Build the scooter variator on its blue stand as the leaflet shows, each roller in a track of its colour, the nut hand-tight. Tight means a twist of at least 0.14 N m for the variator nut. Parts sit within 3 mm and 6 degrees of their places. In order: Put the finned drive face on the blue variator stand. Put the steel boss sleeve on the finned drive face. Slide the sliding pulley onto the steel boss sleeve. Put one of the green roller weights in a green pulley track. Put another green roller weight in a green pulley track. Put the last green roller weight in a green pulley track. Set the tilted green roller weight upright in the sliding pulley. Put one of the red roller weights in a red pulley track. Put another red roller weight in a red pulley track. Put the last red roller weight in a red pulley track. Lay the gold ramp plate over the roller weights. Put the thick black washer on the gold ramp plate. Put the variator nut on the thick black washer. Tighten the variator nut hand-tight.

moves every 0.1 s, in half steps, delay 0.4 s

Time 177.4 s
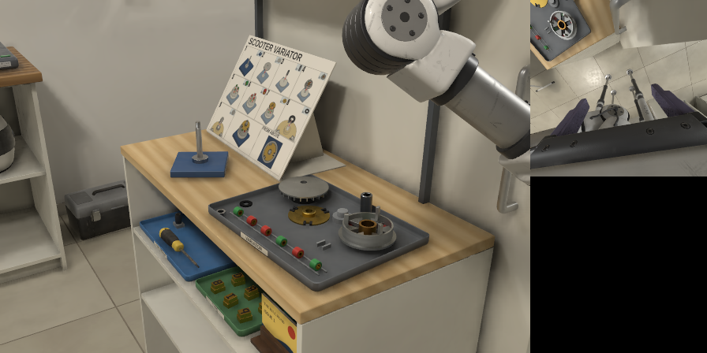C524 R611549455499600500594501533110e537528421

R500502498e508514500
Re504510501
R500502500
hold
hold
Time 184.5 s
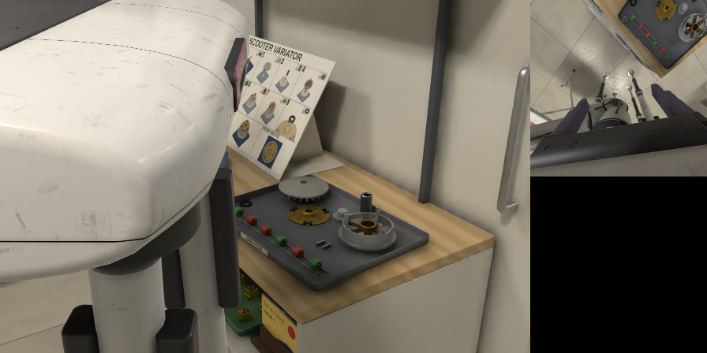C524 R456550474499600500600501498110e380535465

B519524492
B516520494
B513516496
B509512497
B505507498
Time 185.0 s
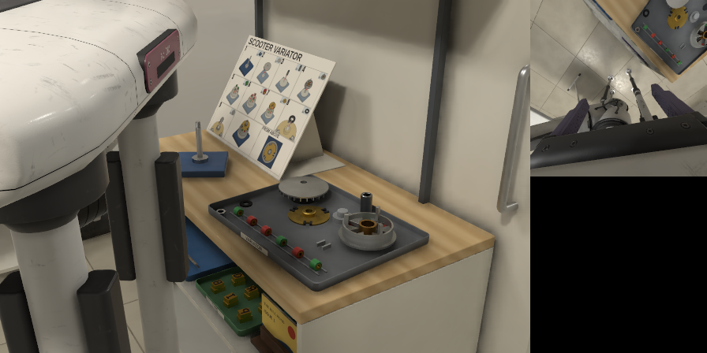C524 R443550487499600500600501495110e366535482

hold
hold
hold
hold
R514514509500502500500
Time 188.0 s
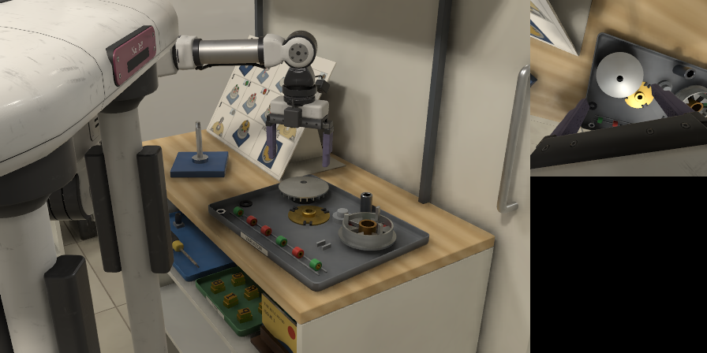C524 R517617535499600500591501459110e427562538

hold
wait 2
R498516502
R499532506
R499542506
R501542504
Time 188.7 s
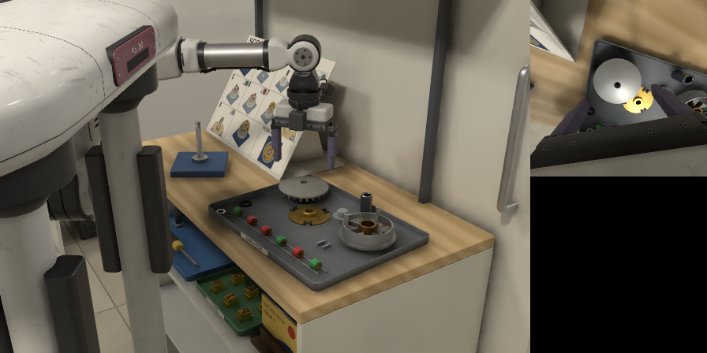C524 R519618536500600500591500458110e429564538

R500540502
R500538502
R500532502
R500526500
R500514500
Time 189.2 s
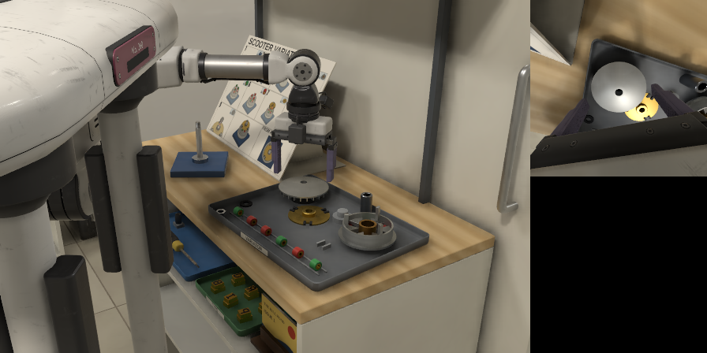C524 R518627537500600500591500458110e429568539

R500506500
hold
R500500500500500500484
hold
hold
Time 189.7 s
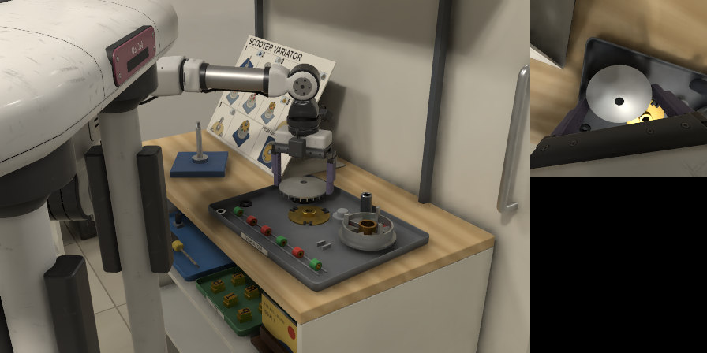C524 R519633537500600500591500458110e429571540

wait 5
R500480500
R495458505
R476442522
R454438539
R437444555
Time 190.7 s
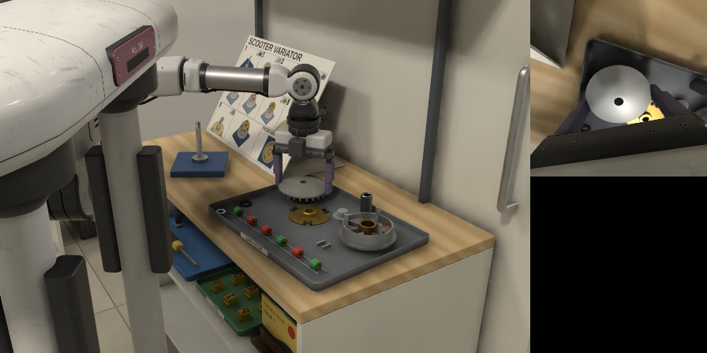C524 R519633537500600500591500458104e429571540

R430452561
R427458566
R427460566
R425460566e444484488
R425462566e447482485
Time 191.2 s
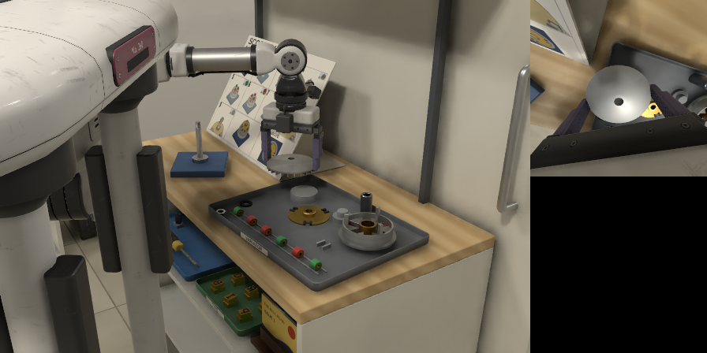C524 R510620544500600500591500458104e421566539

R428464563
R437466555
R452474544
R468482530
R483490514502500500500
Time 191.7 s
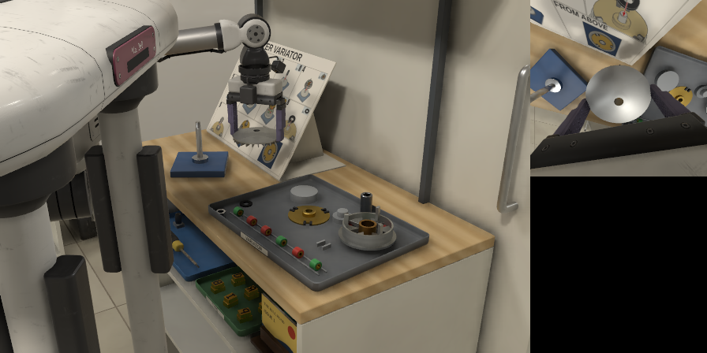C524 R491610561500600499591500458104e406562536

hold
hold
hold
hold
hold
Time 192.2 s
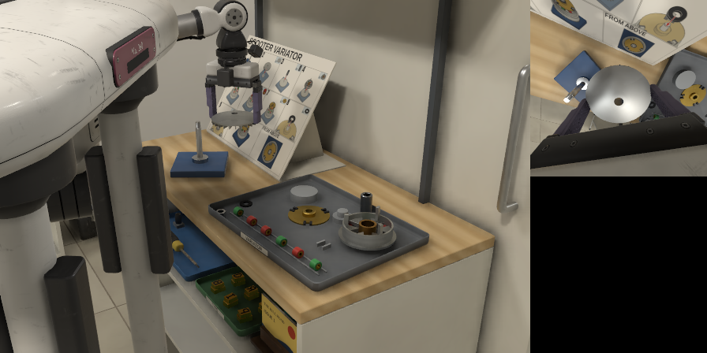C524 R480604571500600500591500458104e399561535

hold
R482500510
R462502523
R437502537
R422504544
R418506547
R425508542
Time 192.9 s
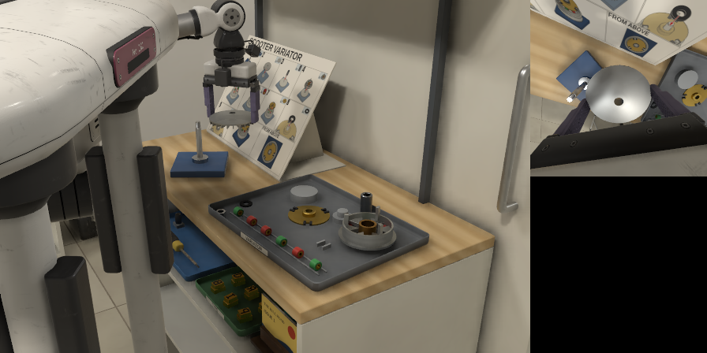C524 R478605572500600500591500458104e398561534

R449512528
R471518517
R489522507
R497524503
R497530503
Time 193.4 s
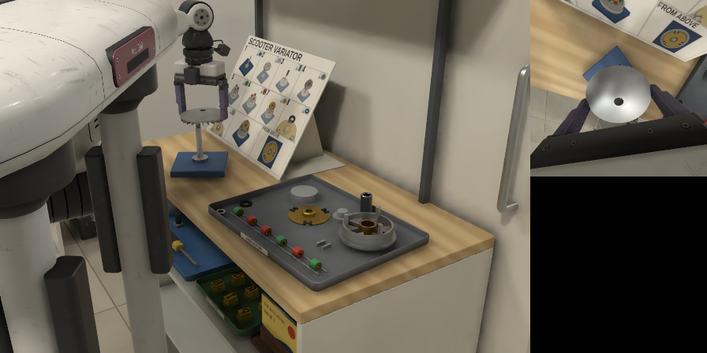C524 R459606583501600500591499458104e388564532

R499530504
R499530504
R497540507
R497554507
R497556507
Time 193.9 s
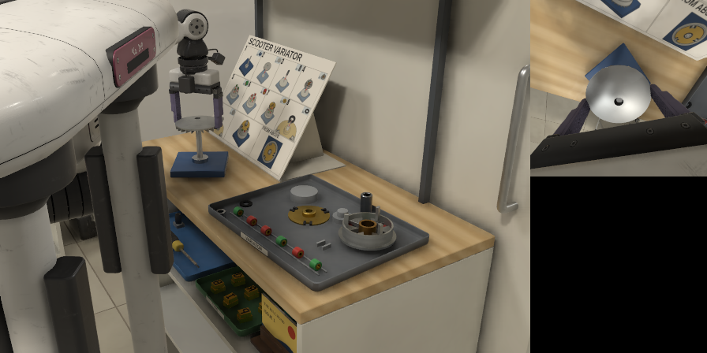C524 R457612583500600499591499458104e385567531

R498558509
R498554509
R496544509
R496530509
R496516509
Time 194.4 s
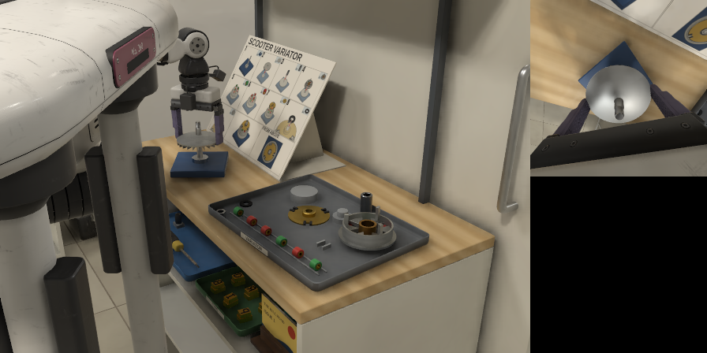C524 R457623583500600499590499457104e384572532

hold
hold
R500500502500500500500
hold
hold
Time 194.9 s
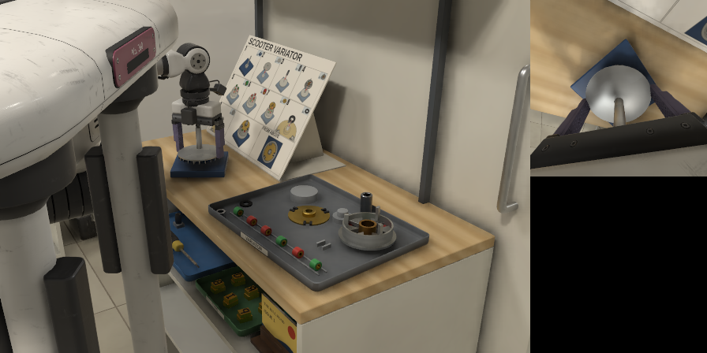C524 R457630583501600499590499457104e383576533

hold
R500498500
hold
hold
hold
R500500500500500500510
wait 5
R500496500
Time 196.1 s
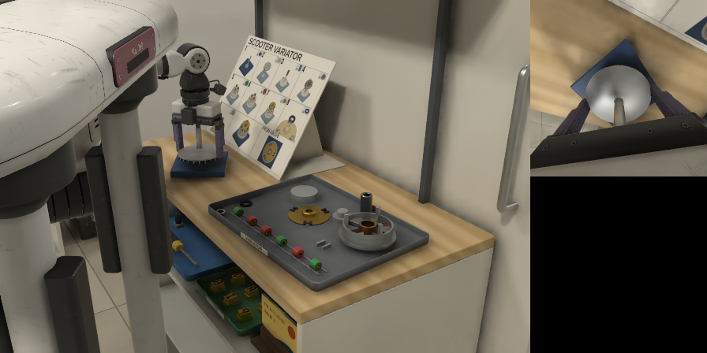C524 R457630583501600499590499457104e383576533

R499478504502500502500
R497454507
R499424504
R504404499500498500460
R519402485500500500460
R538416471500500500460
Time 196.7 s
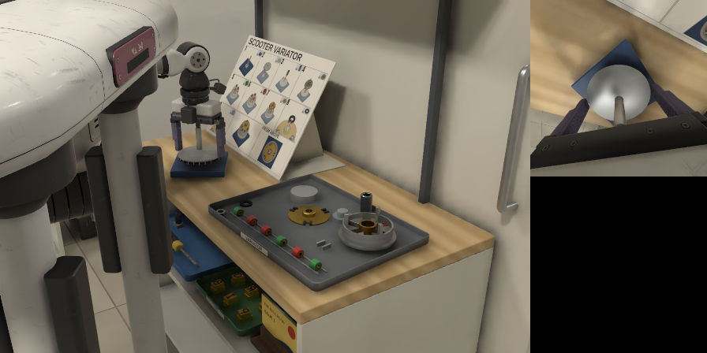C524 R457629583500600499590500457110e383575532

R563454453500500500460
R583488440498500500460
R592508434498502500464
R593514432
R593518432
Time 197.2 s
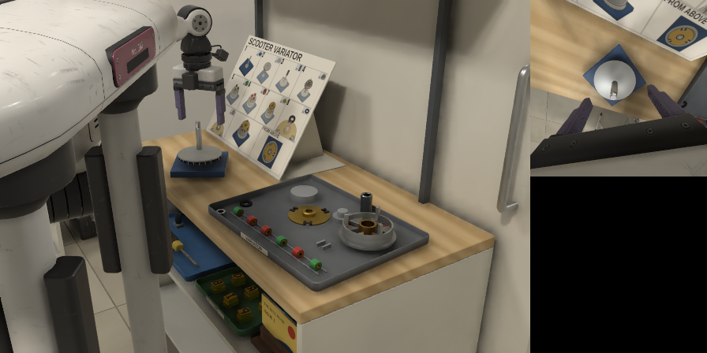C524 R461607581500600500591500458090e387564532

R593520432
R591520432
R591522432
R592522434
R592522434
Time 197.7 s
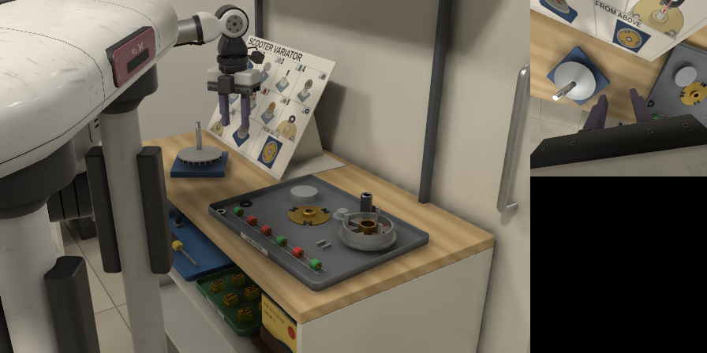C524 R483608565500600500590500457040e400562535

R592520434
R593520432
R593520432
R591522432
R591522432
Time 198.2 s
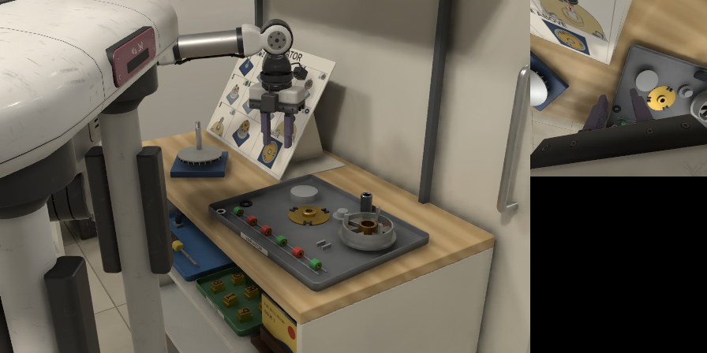C524 R507613548500600500590500457040e418563538

R592522434
R588520437
R579518441500502498500
R562514455
R540510470
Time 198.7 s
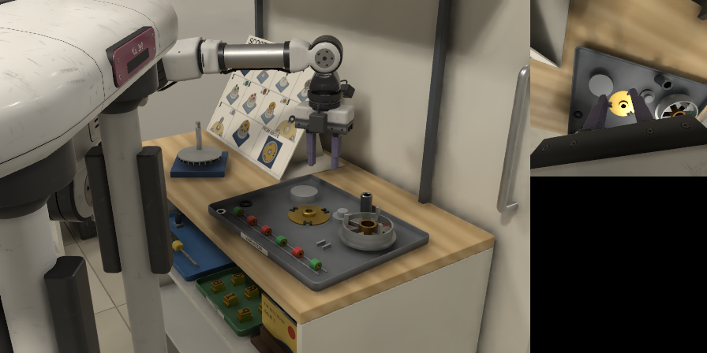C524 R531619531500600500590500457040e441564536

R519504485500500500500
hold
R500500500
hold
hold
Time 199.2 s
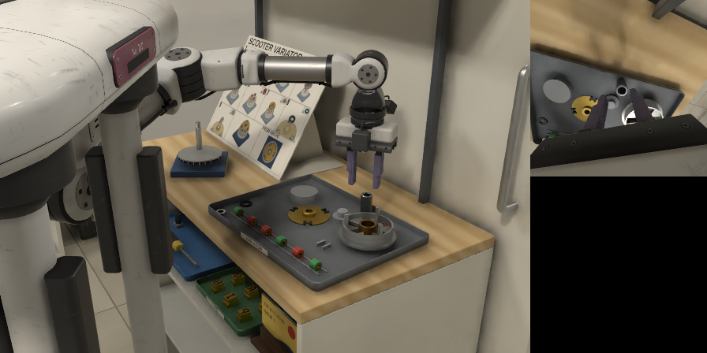C524 R549623518500600500590500456040e460567530

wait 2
R500514502
R501530504
R501536504
R500534502
R500530500
R500528500
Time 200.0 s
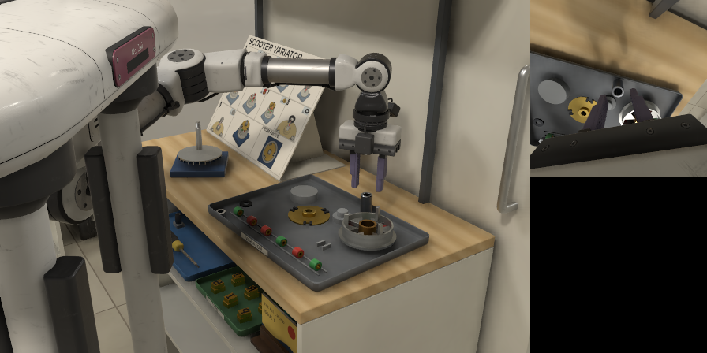C524 R550625517500600500590500456040e461568530

R500516500
R500506500
hold
R500500500500500500474
hold
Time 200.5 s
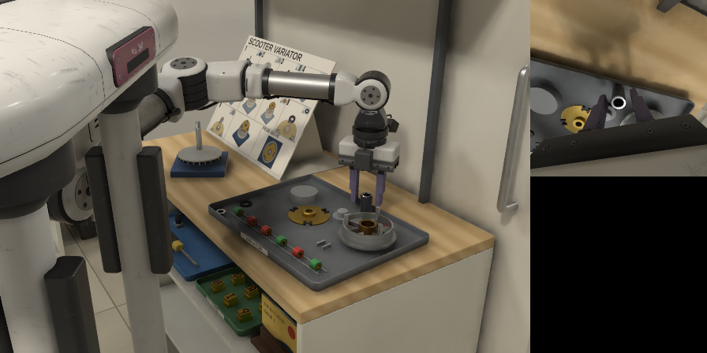C524 R550633518500600500590500456040e461572531

hold
hold
hold
hold
hold
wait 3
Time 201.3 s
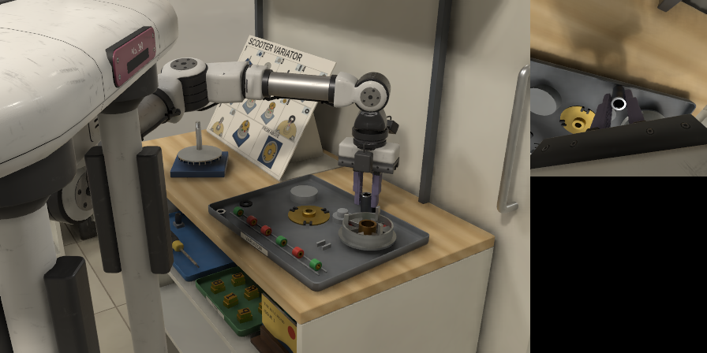C524 R550633518500600500590500456023e461572531

R498478502
R493456506
R470440521
R445442539
R425452556
R415466560
R412474563
R410476564e409482514
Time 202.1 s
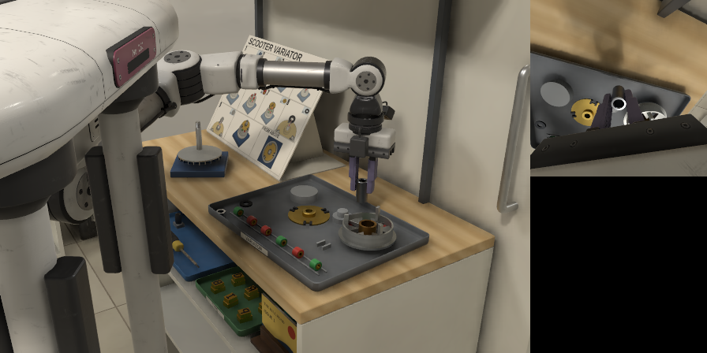C524 R546624521500600500590500456023e458569531

R410476565
R410474565
R412474565
R412476563
R412476563
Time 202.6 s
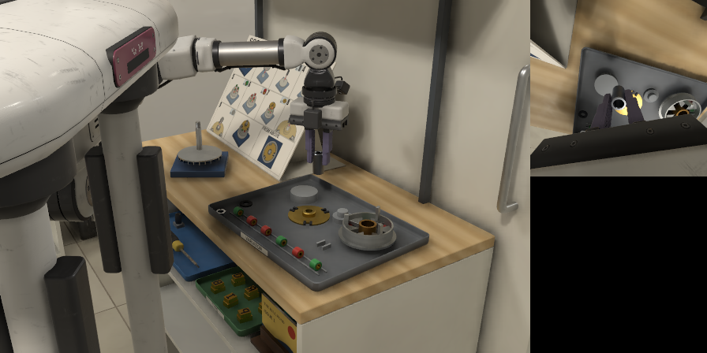C524 R524616536500600500590500456023e436564537

R410476565
R410474565
R410474564
R412476563
R412476563
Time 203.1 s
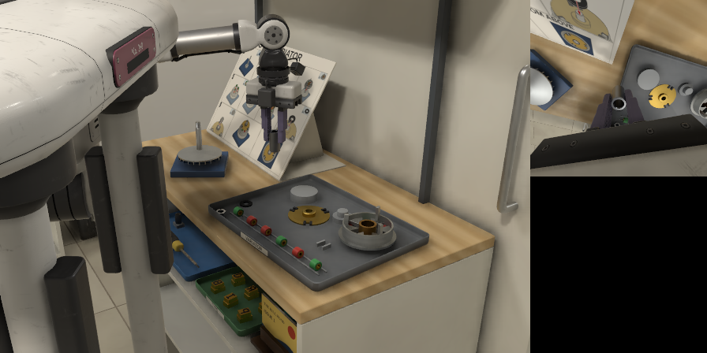C524 R501610553500600500590500456023e415562537

R412478565502500500500
R410482565
R414486563
R421490557
R438494545
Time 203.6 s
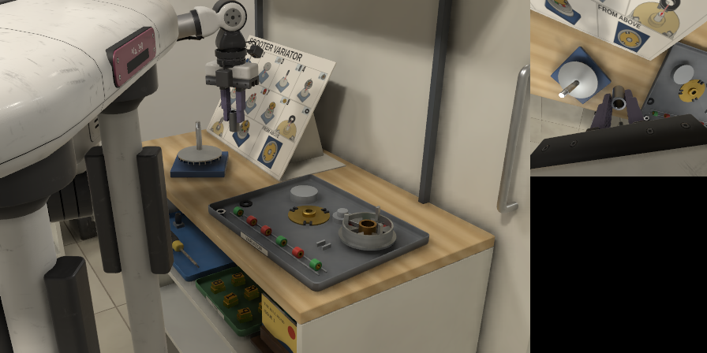C524 R478603569500600499590500456023e398561534

R458498530
R479500515
R493500506
hold
hold
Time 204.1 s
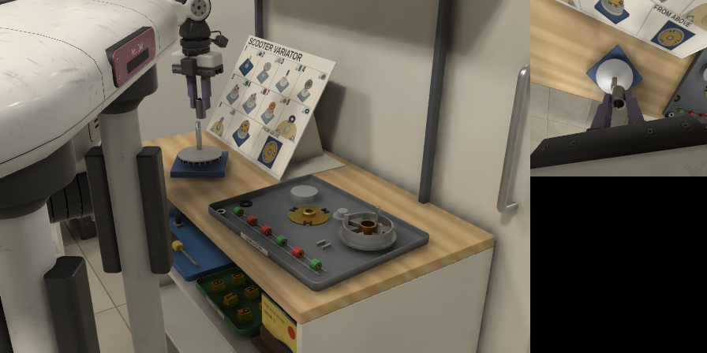C524 R459601583501600500590499456023e388563531

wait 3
R501508496
R503518493
R503524493
R502526498
R500526500
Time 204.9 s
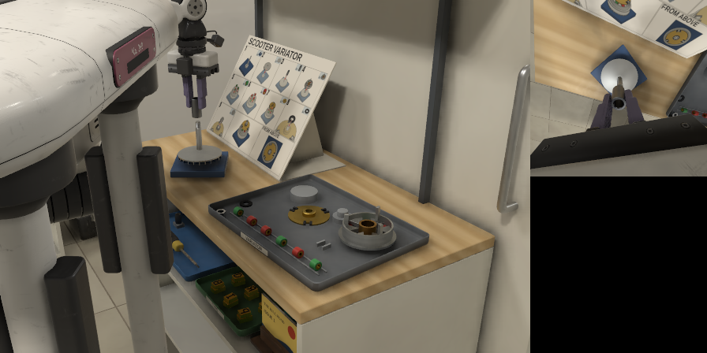C524 R457601584500600500590500456023e387563531

R500528500
R500534500
R498540500e494512501
R498550500
R500552500
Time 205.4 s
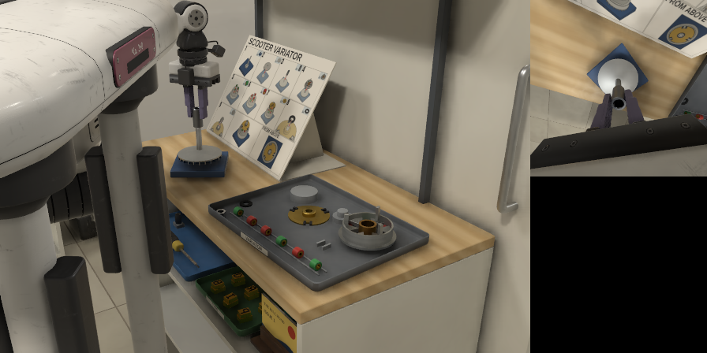C524 R457607583500600500590500456023e386566531

R500544500
R500530500
R500514500
hold
hold
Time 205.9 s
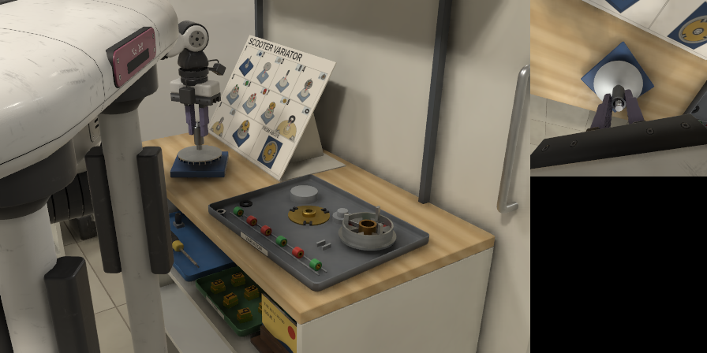C524 R457619583500600500590500456023e384570532

R500500500
hold
hold
hold
R500500500500500500512
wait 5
R500494500
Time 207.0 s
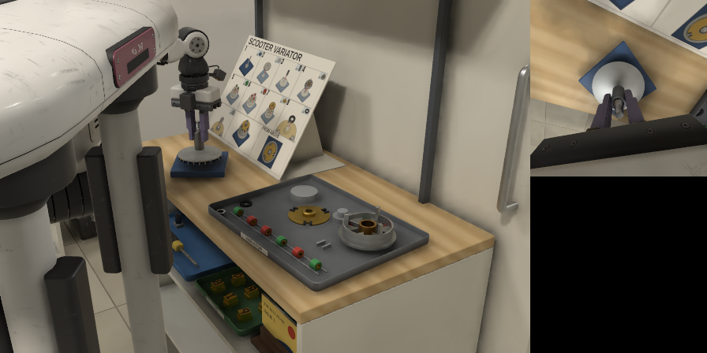C524 R457621583500600500590500456023e384572532

R500476500
R500450498500498500540
R505422495500494500540
R518418480500488500540
R543442453500484500540
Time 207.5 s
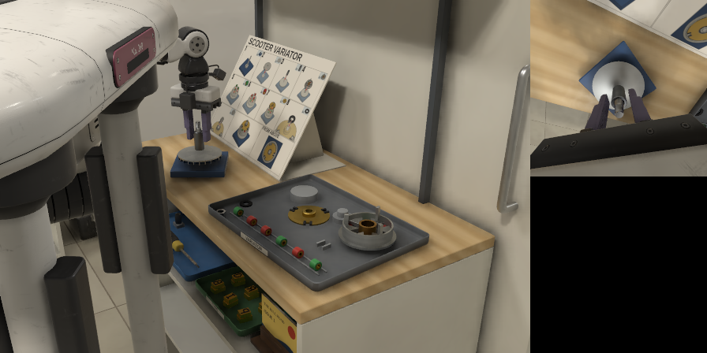C524 R457620583500600500590500456035e384572532

R565476432498480500532
R576498421498478500500
R578508419500478500500
R576512419500480500500
R576514421498480500500
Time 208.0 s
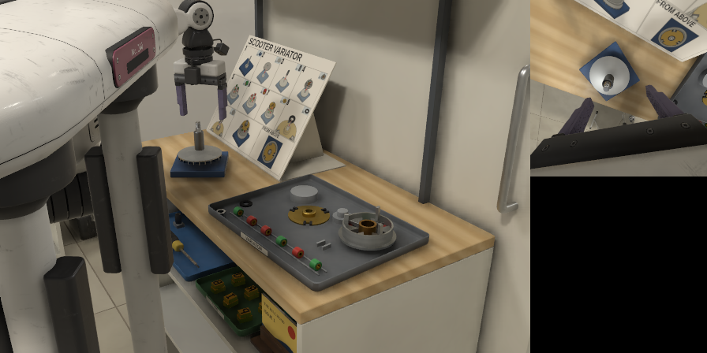C524 R463605577500600500594500465100e386563531

R576516421498480500500
R576520419498480500500
R574520420500480498500
R575518422500480498500e561512517
R575518422500480500500e568518518
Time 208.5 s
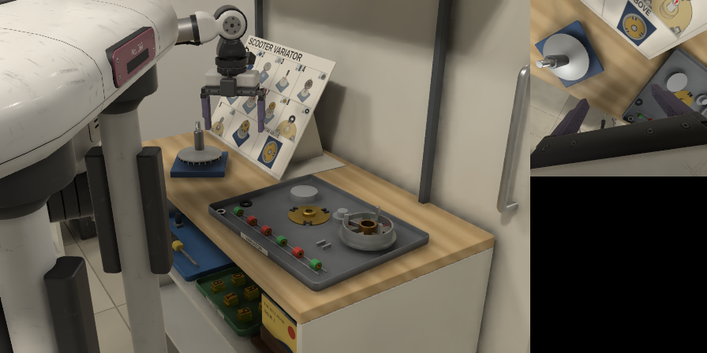C524 R483607556500600500599500483110e396559533

R576520421498480500500e574510512
R576520419498480500500e575496504
R576518419500480498500e580492498
R576518419500480498500
R576518421500480498500e587508495
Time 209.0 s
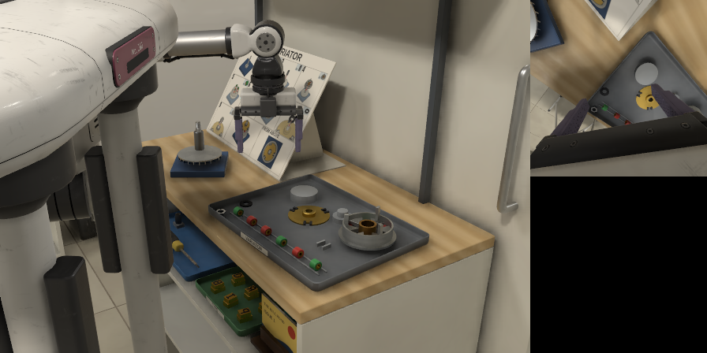C524 R502612536500600500600500501110e411560536

R575518422498480500500e592528498
R575518422498480500500e592526491
R575518422500480500500e592514481
R575518422500480500500e588502472
R571518424500480498500
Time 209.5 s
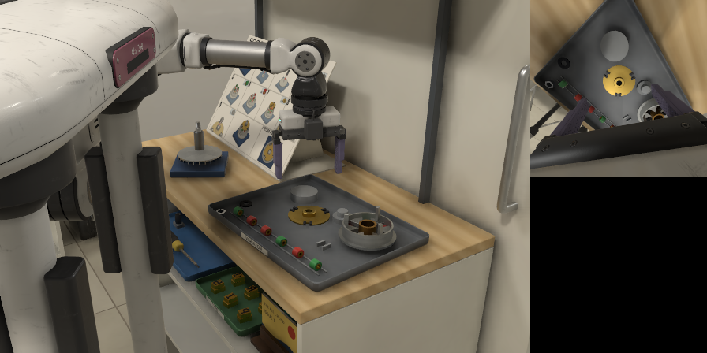C524 R522617516500600500598500519110e432559536

R561516435500482498500
R546512451500488498500
R530506469500492500500
hold
R503500497
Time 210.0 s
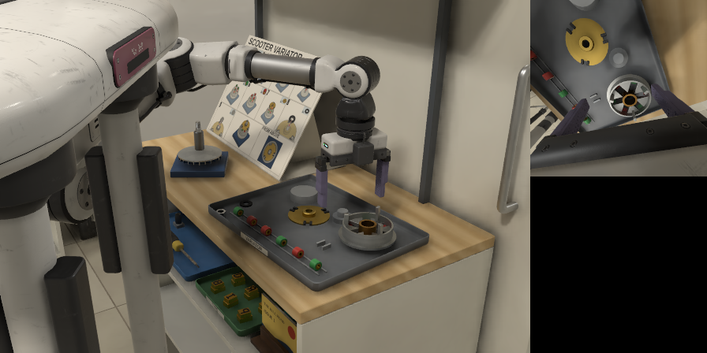C524 R541621496500600500593500537110e456562531

hold
hold
hold
hold
hold
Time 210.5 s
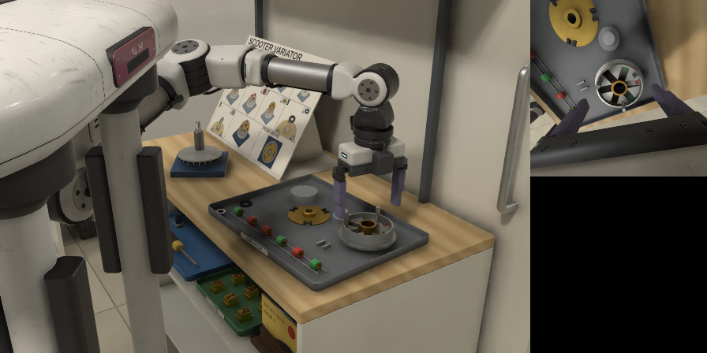C524 R546623491500600500591500541110e464563527

R500518502
R501534504
R501542504
R502538502
R500534502
R500528500
R500516500
R500506500
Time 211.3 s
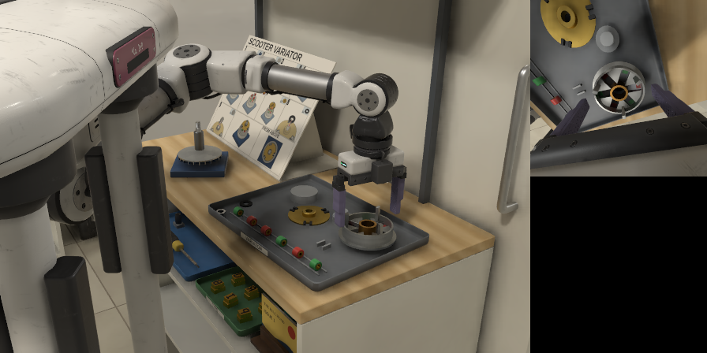C524 R546628491500600500591500541110e464565528

hold
R500500500500502500474
hold
hold
hold
